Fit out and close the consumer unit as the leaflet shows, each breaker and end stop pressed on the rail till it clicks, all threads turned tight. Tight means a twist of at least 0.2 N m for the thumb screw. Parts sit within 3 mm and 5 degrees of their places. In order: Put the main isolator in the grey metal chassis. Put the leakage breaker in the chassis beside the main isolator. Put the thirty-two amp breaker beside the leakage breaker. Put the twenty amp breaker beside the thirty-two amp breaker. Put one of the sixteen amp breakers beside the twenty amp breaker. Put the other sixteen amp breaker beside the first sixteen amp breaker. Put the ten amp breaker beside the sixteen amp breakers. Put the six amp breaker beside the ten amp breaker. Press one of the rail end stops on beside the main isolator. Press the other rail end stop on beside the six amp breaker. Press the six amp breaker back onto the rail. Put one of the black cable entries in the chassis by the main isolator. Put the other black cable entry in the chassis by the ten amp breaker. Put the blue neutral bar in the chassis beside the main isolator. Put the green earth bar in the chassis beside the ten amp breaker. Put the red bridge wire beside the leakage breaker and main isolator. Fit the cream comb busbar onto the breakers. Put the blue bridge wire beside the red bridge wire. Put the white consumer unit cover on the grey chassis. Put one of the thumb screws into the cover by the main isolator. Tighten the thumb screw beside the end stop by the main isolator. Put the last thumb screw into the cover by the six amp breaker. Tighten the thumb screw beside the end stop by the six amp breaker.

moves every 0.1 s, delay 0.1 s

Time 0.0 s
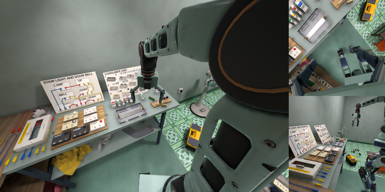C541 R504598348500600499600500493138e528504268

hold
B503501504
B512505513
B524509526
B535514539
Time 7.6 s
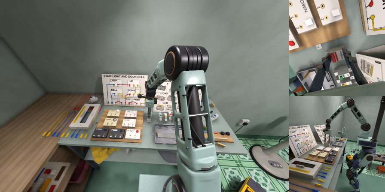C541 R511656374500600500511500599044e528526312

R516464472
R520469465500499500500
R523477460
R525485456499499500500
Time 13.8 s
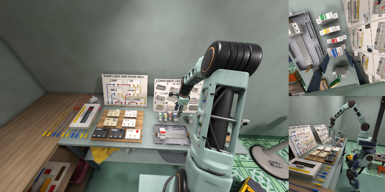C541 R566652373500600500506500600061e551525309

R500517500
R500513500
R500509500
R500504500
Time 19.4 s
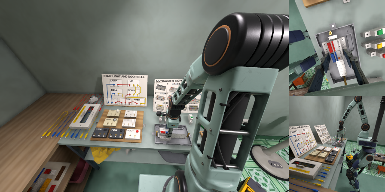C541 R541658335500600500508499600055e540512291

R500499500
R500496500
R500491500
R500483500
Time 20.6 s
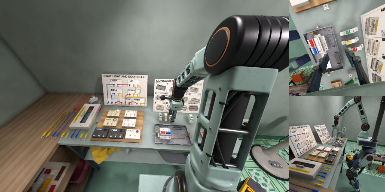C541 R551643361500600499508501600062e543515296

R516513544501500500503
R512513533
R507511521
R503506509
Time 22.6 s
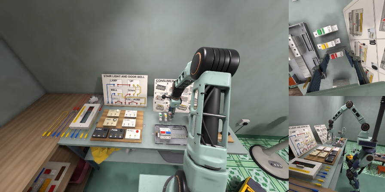C541 R556660376500600500508500600061e547529314

R500500500
hold
hold
hold
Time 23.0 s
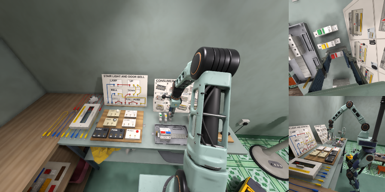C541 R556660376500600500508500600044e547529314

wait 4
R500501499
hold
hold
hold
R500498500
R501494499
R502484494
R504475487500500499500
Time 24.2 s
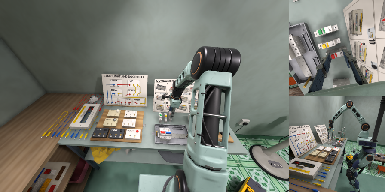C541 R556658375500600500507500600044e547526311

R506466479
R507463471500500499500
R505468462500500499500
R500477455
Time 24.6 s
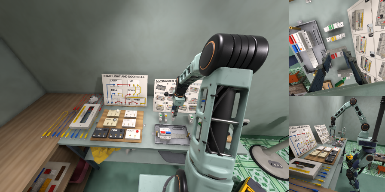C541 R558644365501600501507499600044e545515296

R494487450
R490496449499500501500
R488503454499500502500
R488509462
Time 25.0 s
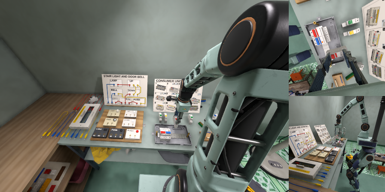C541 R555639343501600502507498600044e541507279

R491516475
R495522488
R498524496
R500524499
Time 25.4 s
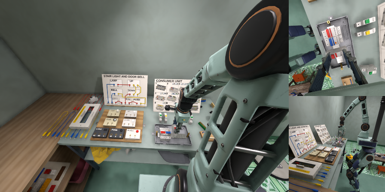C541 R552645334500600501507499600044e541507279

R500517500
R500511500
R500505500
hold
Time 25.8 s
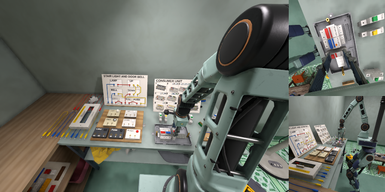C541 R552653334500600500507500600044e543510286

hold
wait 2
R499501500
R497502500
R496503500
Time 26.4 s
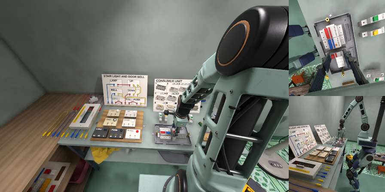C541 R551654334500600501508499600044e543510286

R495504501
R496505501500500501500
R498506500
R499506500
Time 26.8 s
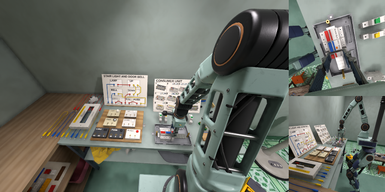C541 R550656334500600500507500600044e543511288

R499506500
R500506500
R500506500
R500507500
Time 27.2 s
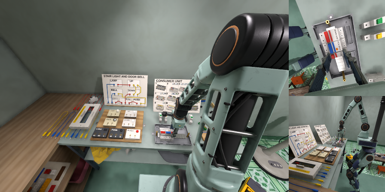C541 R549658334499600501507499600044e544512291

R500508500
R501507499
hold
hold
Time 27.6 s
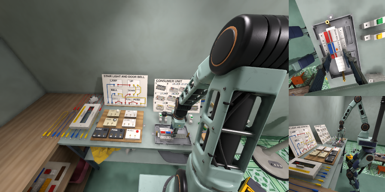C541 R549658334500600500507500600044e544512291

R501504499
R500501500500500500512
hold
hold
hold
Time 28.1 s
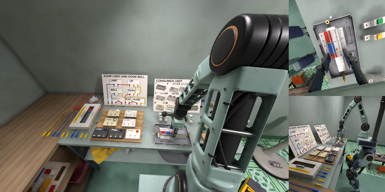C541 R549658334500600500507500600056e544512291

R500499500
R500495500
R500490500
R501482500
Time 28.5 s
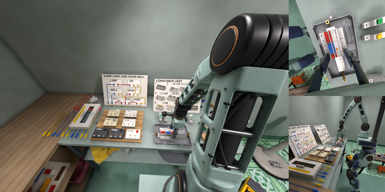C541 R549657334500600500507500600056e543512290

R503474501500501500500
R512472504500504500500
R523475508500507500500
R539484514499511500500
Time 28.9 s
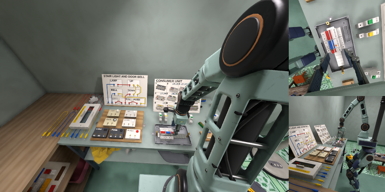C541 R551647335500600501510499600056e542508282

R550493518499515500503
R557498520500517500500
R558500520500517500500
R558500520500517500500e519514524
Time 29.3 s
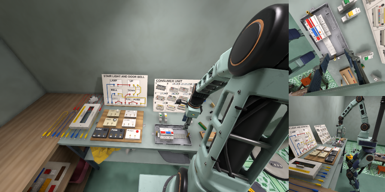C541 R575643343499600500534500594059e551512287

R558500521500517499500
R558499521500517499500
R558499520500518499503
R559500520501518499500
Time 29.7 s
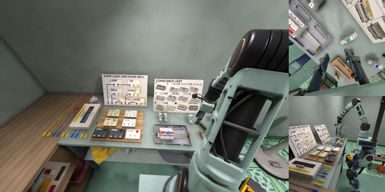C541 R601642352499600499557501582059e561520298

R557502520501517499504
R557505521501517499500
R555509521500517499500
R553512519500516499500
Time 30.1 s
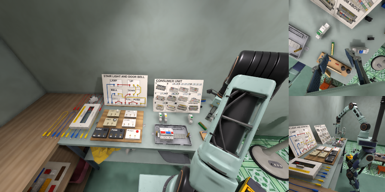C541 R624643359499600500575501566064e571530305

R549514517501515499500
R537512514501511498500
R524507509501507498500
R511503505
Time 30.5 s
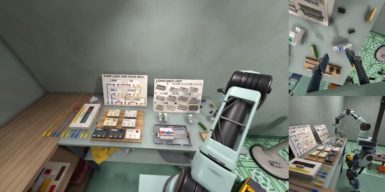C541 R644649366499600499588501548064e583548312

hold
hold
hold
R500500500
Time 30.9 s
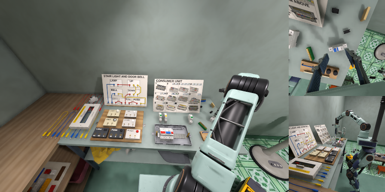C541 R647649367500600500589500546064e585550313

hold
R501502501500501500500
R501505503500501500497
R502510504500501500500
R502514505500502500500
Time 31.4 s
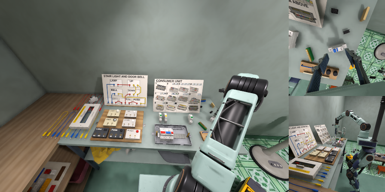C541 R648651368500600500589500545063e586552314

R501517503
R501518502
R500513501
R500509500
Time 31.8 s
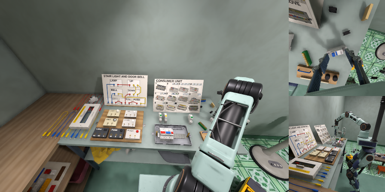C541 R648657369500600500590500544060e587556315

hold
R500501500
hold
R500500500500500500472
hold
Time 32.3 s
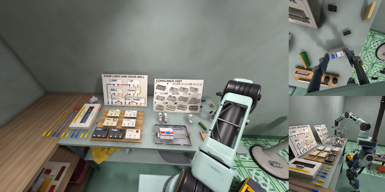C541 R648660369500600500590500544061e587557315

hold
hold
hold
hold
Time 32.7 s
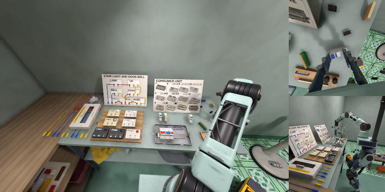C541 R648660369500600500590500544044e587557315

hold
hold
R500497500
R499492498500499500500
R495482491500495500500
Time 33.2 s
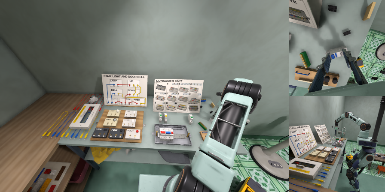C541 R648659369500600500590500544044e587557315

R490474482500489500500
R483468470500482500500
R477468459499477501500
R472472452499472500500
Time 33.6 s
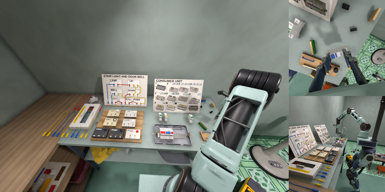C541 R641646357501600501576499565044e580537305

R470479450499470500500e478456464
R471483450499470501500
R473485454498473501500
R480489464498479501500
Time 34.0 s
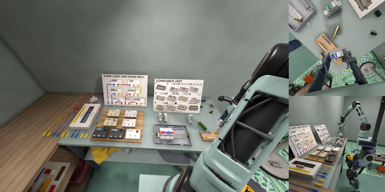C541 R628638335501600501540499592044e570519288

R487492477499486501500
R494497489499493501500
R498499497
hold
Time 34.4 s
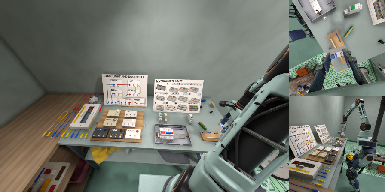C541 R624636329500600500528500596044e568516283

hold
hold
B500502500
B500506500
B501511500
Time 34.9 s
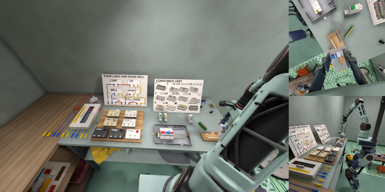C541 R624636329500600500528500596044e568516283

B503516500
B504520500
B504524501
B504527501
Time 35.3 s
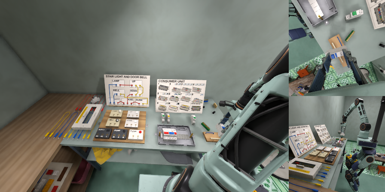C541 R624636329500600500528500596044e566516284

B504530500
B505532500
B506534501
B506535501
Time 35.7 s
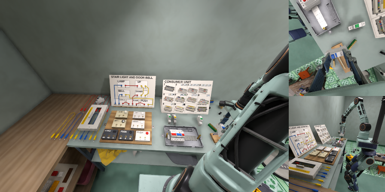C541 R624636329500600500528500596044e566516284

B506536501
B506537500
B506537500
B505536501
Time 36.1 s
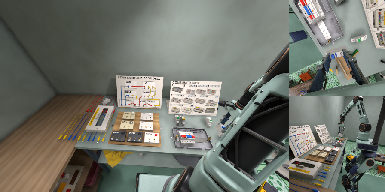C541 R624636329500600500528500596044e566516284

B505534501
B505531501
B505529500
B504526500
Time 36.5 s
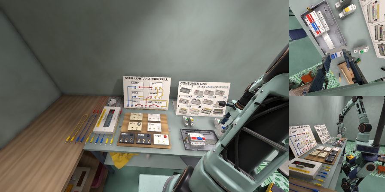C541 R624636329501600500528500596044e566516284

B504523500
B503519501
B502514501
B502510500
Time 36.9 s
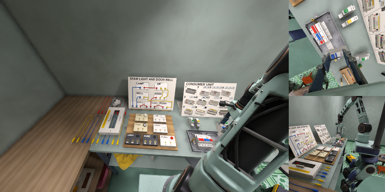C541 R624636329501600500528500596044e568516283

B501506500
hold
hold
hold
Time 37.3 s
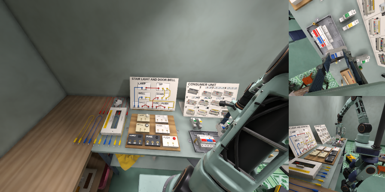C541 R624636329501600500528500596044e568516283

hold
hold
R499501496500498500500
R498503490500495500500
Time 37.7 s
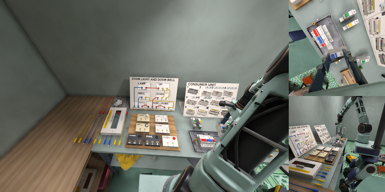C541 R624636329500600500527500596044e568516283

R494506483500490500500
R490508478500487500500
R490508480500489499500
R493505486500493500500
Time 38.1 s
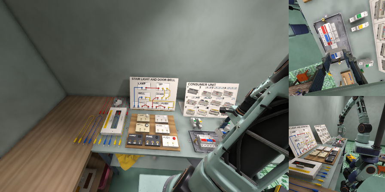C541 R620639321501600501511499599044e566513279

R496503494499496500500
hold
hold
R500499500
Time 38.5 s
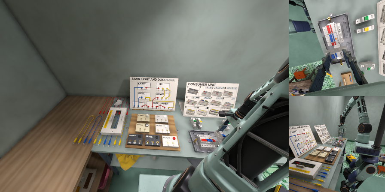C541 R619640319501600500507500600044e566513278

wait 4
R500499501
hold
hold
hold
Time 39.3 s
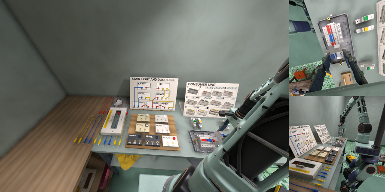C541 R619640319501600500508500600044e566513278

R499503500
R499507500501500501500
R498513500
R499518500501500501500
R499522500
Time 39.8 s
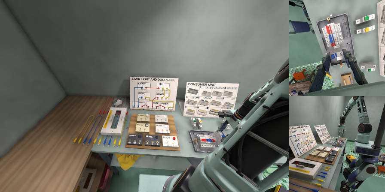C541 R618644319500600501508499600044e569515280

R500523500
R499520500
R498516500
R498512500
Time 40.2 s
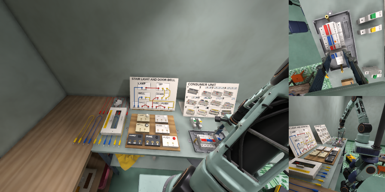C541 R618653319500600501508499600044e573518283

R499510499
R499507500
R499506500
R500506500
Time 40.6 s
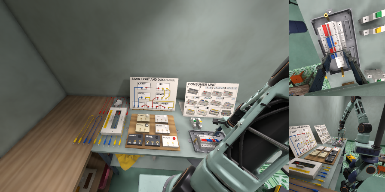C541 R618658319500600501508499600044e575519284

R500506500
R500507500
R500508500
hold
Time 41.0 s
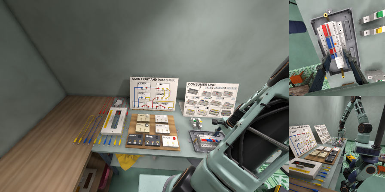C541 R618658320500600501508499600044e575520285

hold
R500504500
R500501500500500500512
R500500500
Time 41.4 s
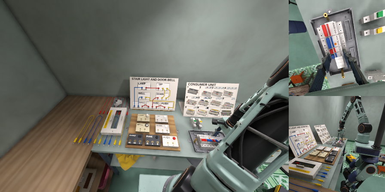C541 R618658320500600501508499600044e575520285

hold
hold
R500499500
R500496500
R500491500
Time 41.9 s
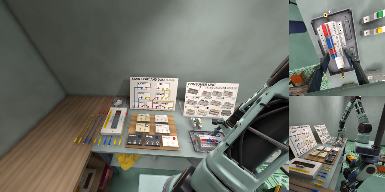C541 R617658319500600501508499600056e575520285

R500483500
R499476501
R496473508
R492475518500500500503
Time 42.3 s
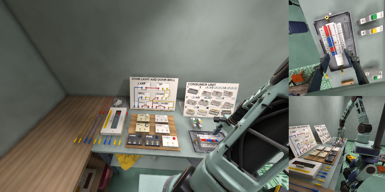C541 R617651320500600501508499600056e571517282

R485483531500499500500
R479492541499499501506
R476499548499499501500
R476503550500499500500
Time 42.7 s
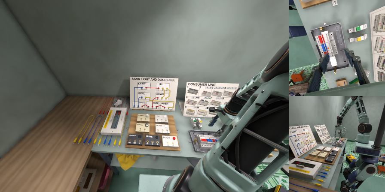C541 R610643335500600500507500600062e566516287

R477508547
R479512542500499500500
R485512531
R490510520501499500503
